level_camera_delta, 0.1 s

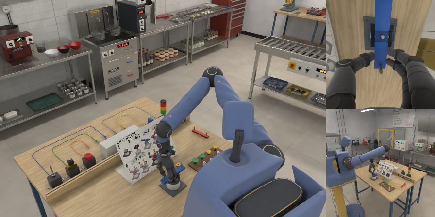R 14 1255 1220, 8 100 -1, 69 -6 -72, 28, tips 0 -26 176, 15 25 178, -15 25 178. Base. Camera 1372, 0 53 85, 100 1 0

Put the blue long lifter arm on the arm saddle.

R500500500500500500487t500499500i500501500m500501500 B500500500
